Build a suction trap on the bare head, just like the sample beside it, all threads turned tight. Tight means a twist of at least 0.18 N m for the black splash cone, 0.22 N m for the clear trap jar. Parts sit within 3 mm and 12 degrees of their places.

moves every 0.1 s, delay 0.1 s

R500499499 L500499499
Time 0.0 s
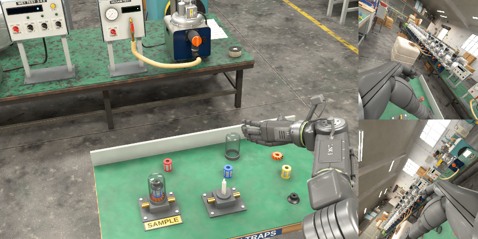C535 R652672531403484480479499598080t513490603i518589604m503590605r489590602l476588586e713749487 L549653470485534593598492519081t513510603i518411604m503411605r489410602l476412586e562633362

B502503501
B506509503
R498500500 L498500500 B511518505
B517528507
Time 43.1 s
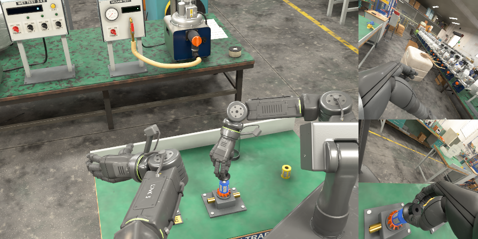C535 R529728504500600500444500417020t513524604i520556605m505556605r492535547l482535543e612675511 L455653440472534590594492533081t513510603i518411604m503411605r489410602l476412586e483633335

hold
Rt501511497i499497499m499494498
hold
R502499500
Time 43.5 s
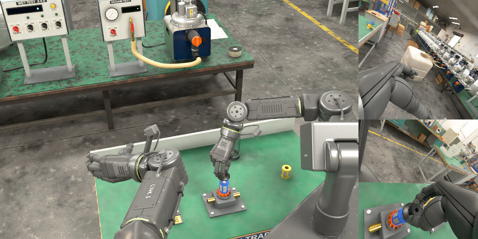C535 R529728504500600500444500417021t512523604i520556605m505556605r491536547l482536543e612675511 L455653440472534590594492533081t513510603i518411604m503411605r489410602l476412586e483633335

hold
hold
hold
R502502499501500501500
R503504498501500502500
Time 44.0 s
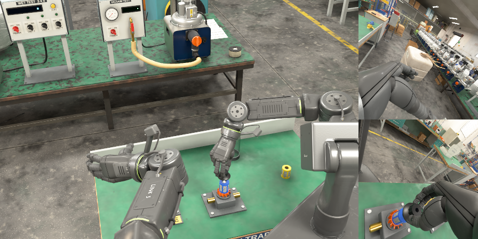C535 R530728504500600500444500417021t513523604i520556605m505556605r491536547l482536543e612675511 L455653440472534590594492533081t513510603i518411604m503411605r489410602l476412586e483633335

R503505498
R502504499
R501506499
R500508499e498500500
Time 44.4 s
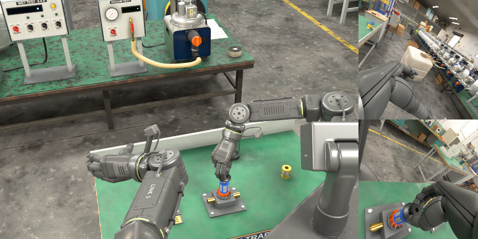C535 R530730504498600501444500417021t513523604i520556605m505556605r491536547l482536543e614676511 L455653440472534590594492533081t513510603i518411604m503411605r489410602l476412586e483633335

R500509499
R500507499
R501504499
hold
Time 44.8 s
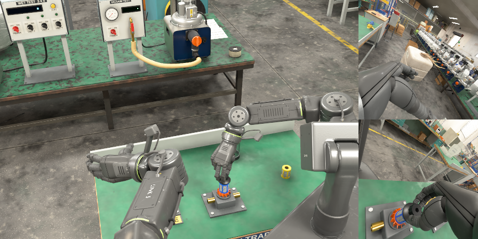C535 R530733504498600501444500417021t513523604i520556605m505556605r491536547l482536543e613676511 L455653440472534590594492533081t513510603i518411604m503411605r489410602l476412586e483633335

hold
Rt500510498
hold
R501500499500504500500t500513496i500495499m500492497
R501500499500511501500t500514496
R501500499500526500500t500515496i499494499m500491497
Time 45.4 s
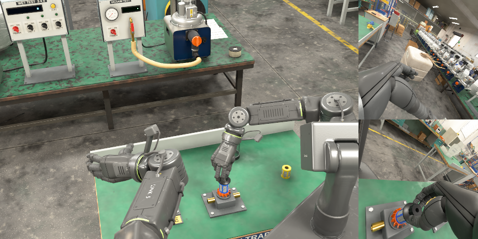C535 R530733504498600501443500418020t512523604i520556605m505556605r491536547l482536543e613676511 L455653440472534590594492533081t513510603i518411604m503411605r489410602l476412586e483633335

R501500499500544500500i499494499e528489495
R501500499500556500500t502517494i499493498m500489496
R501500499500560501500t503520494i499492498m500488496e527487493
R501500498500560501500t503522492i499490497m499486494e519498496
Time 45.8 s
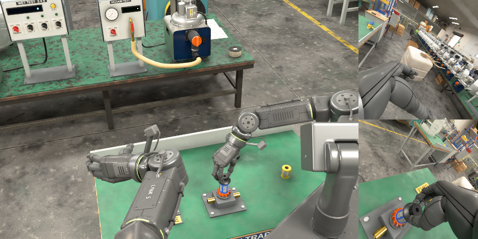C535 R530733504500600502410501457020t511524604i520556605m506557605r491536547l482536543e623672509 L455653440472534590594492533081t513510603i518411604m503411605r489410602l476412586e483633335

R501501498500561501500e509505499
R501501498500563501500
R500500499500566501500t505521493
R500500499501568501500e464492505
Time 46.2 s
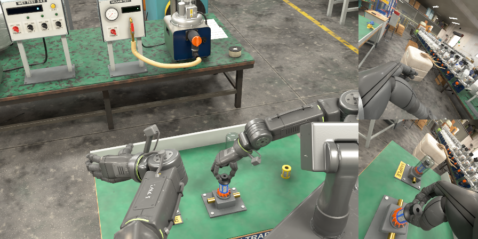C535 R530733503502600502404501528019t510525604i520556605m505558605r491536547l482536543e624673509 L455653440472534589594492533081t513510603i518411604m503411605r489410602l476412586e483633335

R500500499501569501500e446479501
R500500498501568501500e433462493
R500500499501568500500e425450482
R500500499502568499500e420441468
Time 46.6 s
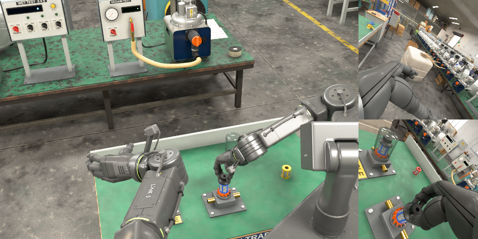C535 R530733503501600500453501588019t511525604i521556605m505558605r491536547l482536543e605662508 L455653440472534589594492533081t513510603i518411604m503411605r489410602l476412586e483633335

R501500499502569499500e421444457
R501500500502569499500e427454452
R501500500501569499500e436468453
R501500499501564499500e447481458
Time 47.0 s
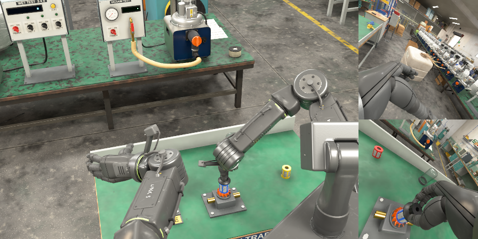C535 R529733503502600499531500595019t513525604i521556605m505557605r491536547l482536543e580646495 L455653440472534589594492533081t513510603i518411604m503411605r489410602l476412586e483633335

R500500499501544500500
R500500499500523500500
R501500499
hold
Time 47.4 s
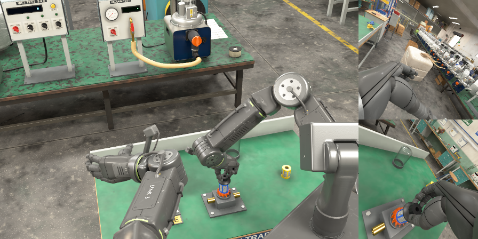C535 R529733504501600499572500570019t513525604i521556605m504557605r491536547l482536543e572644489 L455653440472534590594492533081t513510603i518411604m503411605r489410602l476412586e483633335

hold
Rt502519493i497489497m500487496
R501500498500499500500t501510497i499495499m500494498
R501500498500497500500t500499500i501500500m500500499
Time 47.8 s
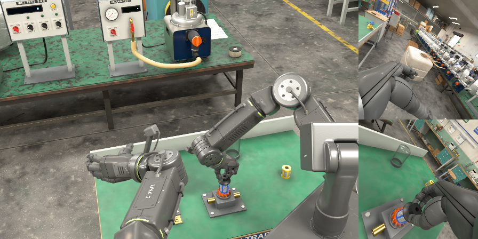C535 R529733503501600499572500569019t513525604i520556605m504557605r491536547l482536543e572644489 L455653440472534590594492533081t513510603i518411604m503411605r489410602l476412586e483633335

R501500499500495500500i501501500m500501500e498498497
R501500499500490500500t500498500i500501500m500501500
R501500499500471500500t500498500i499502500m500502500
R501500500500451500500t500497500i500503500m500503500
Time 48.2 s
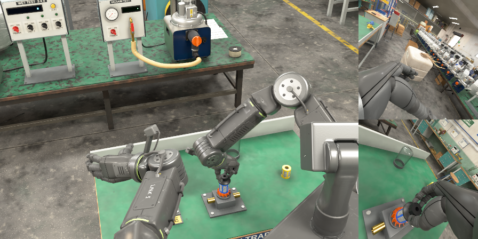C535 R529733503502600499566500575024t513522604i521559605m504559605r491536547l482536543e572643488 L455653440472534590594492533081t513510603i518411604m503411605r489410602l476412586e483633335

R502499500500436500500t500494500i499505500m500505500r500500501l500500502
R502499499500431500500i499503500m501503500r500498505l501498504e551503528
R502499498500429500500m501501500r500499504l501497504e569527546
R501500498500429501500r501498504l501498504e583552555
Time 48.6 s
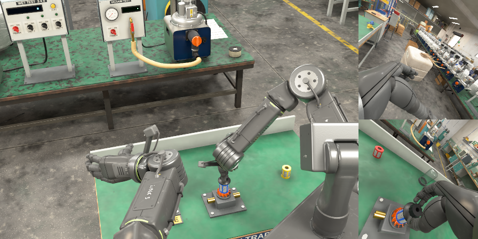C535 R529733503503600500489500599033t513517604i520563605m505563605r491534551l482534546e589642496 L455653439472534590594492533081t513510603i518411604m503411605r489410602l476412586e483633335

R501500500500429501500r500498503l500500502e589570550
R502499501500430501500r500499503l500500502e586575536
R503498503501430501500e574567520
R504498503500430502500l500500501
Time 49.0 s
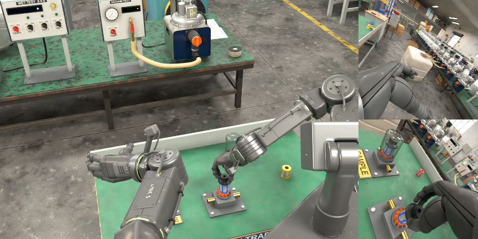C535 R529733502503600501418502557034t513516604i520563605m505563605r492533554l482533549e617665508 L455653440472534590594492533081t513510603i518411604m503411605r489410602l476412586e483633335

R503498503500433502500r500501501l500500501
R501498503499437503500e516523502
R499498502499438502500
R500499502499436502500r500500501
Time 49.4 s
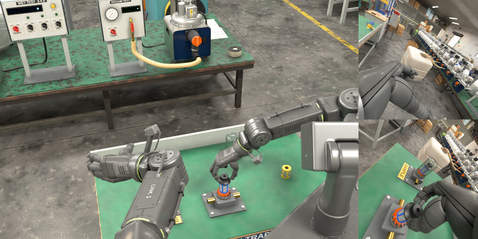C535 R530733503501600503401502484034t513516604i520563605m505563605r492534555l482533550e625674509 L455653440472534590594492533081t513510603i518411604m503411605r489410602l476412586e483633335

R500499500499433502500
R500499499498430502500
R500498498498433501500e453506504
R500498498499440501500
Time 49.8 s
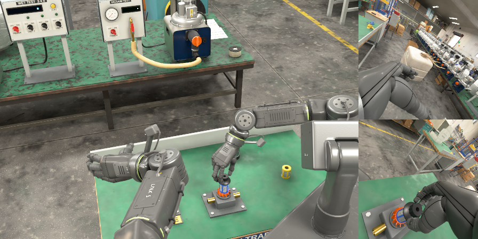C535 R530733504499600501435501424034t513516604i520563605m505563605r492534556l482533550e618679511 L455653440472534589594492533081t513510603i518411604m503411605r489410602l476412586e483633335

R500498498500447501500e451488498
R500498499500459500500e459476494
R501499500500475500500
hold
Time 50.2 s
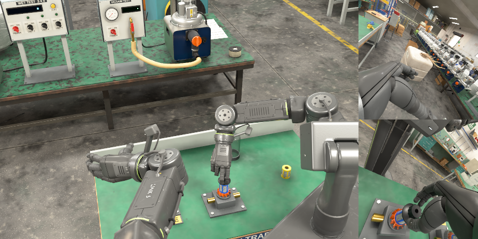C535 R530733503498600499490499400034t513516604i520563605m505563605r492534556l482533550e600674511 L455653440472534590594492533081t513510603i518411604m503411605r489410602l476412586e483633335

hold
hold
hold
R500499500t500502500i500497500m500498500
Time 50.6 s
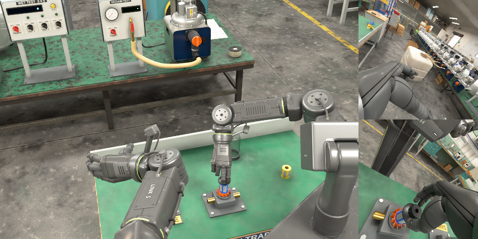C535 R530733504498600499493499400034t513516604i520563605m505563605r492534556l482533550e599674511 L455653440472534590594492533081t513510603i518411604m503411605r489410602l476412586e483633335

R500499500501501500500t500504500i500495500m500496500
Ri500495500m500496500
R501499499500503500500t500504500i500495500m500496500
R501499499500508500500t500503500i500495500m500496500
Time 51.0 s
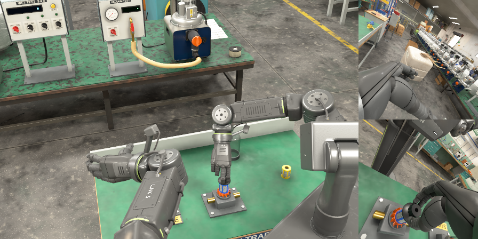C535 R530733504498600500492499400025t513520604i520557605m505558605r492534556l482533550e600674511 L455653440472534590594492533081t513510603i518411604m503411605r489410602l476412586e483633335

R501499499500516500500t500503500i500495500m500496500
R501499500500533500500t500499500i499500500m500495500e526495501
R501500500500550500500t500501500i499498500m500499500e541498501
R501500500500562500500t501510498i499494498m500496498r500500499l501500499
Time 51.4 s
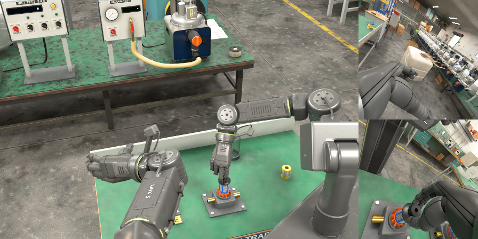C535 R530733504499600501460500408023t512520604i520556606m506556606r492534556l482533550e607672511 L455653440472534590594492533081t513510603i518411604m503411605r489410602l476412586e483633335

R501500500500566500500t502519495i499489497m499491496r500500497l501500498
R501499500500566501500t503523492i498487495m499488495e541491494
R501499500500564501500l501500498
R501500499500561502500t502520493i498487496r500500498l500500498e519485493
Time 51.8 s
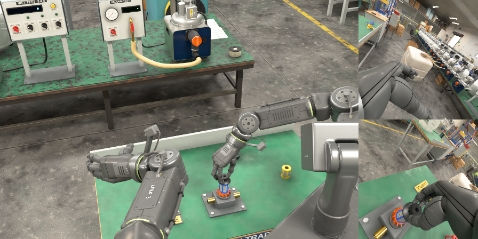C535 R530733504501600502407502463019t513524604i520555605m505557605r492534553l483533548e622669509 L455653440472534590594492533081t513510603i518411604m503411605r489410602l476412586e483633335

R501500498500557502500i498486496r500500498e512496497
R501500499500557501500r500500498l500500498e502507501
R500499500500561501500r500500498
R500499500501566501500
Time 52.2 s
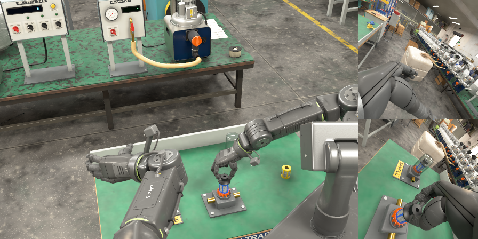C535 R530733504502600502402501521019t512524604i521555606m505557605r492533551l482533546e624668508 L455653440472534590594492533081t513510603i518411604m503411605r489410602l476412586e483633335

R500499500501568502500r500500498l500501498e455489502
R500499500501569501500e441477497
R500500500501569501500e430461487
R501500500501569500500t503520493r500501499l500501499e423450474
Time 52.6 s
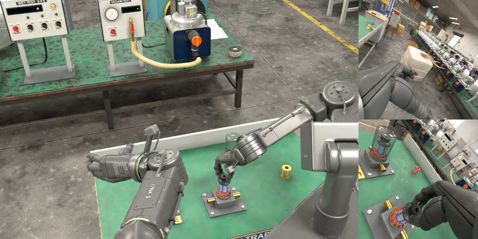C535 R530733504501600499455501590019t512524604i521555606m505556605r492533549l482534544e606662508 L455653440472534589594492533081t513510603i518411604m503411605r489410602l476412586e483633335

R501500500502569499500e422446462
R502500500502569498500e425451453
R502499500501569498500e431461448
R501499500501560499500r500501499e446477457
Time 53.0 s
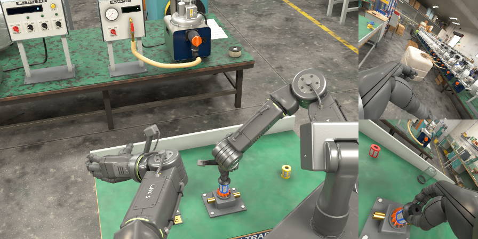C535 R530733504502600499534500594019t513523604i521555606m505555604r492534548l482535543e581646495 L455653440472534589594492533081t513510603i518411604m503411605r489410602l476412586e483633335

R501499500501540500500
hold
hold
Rm500490496r499501499
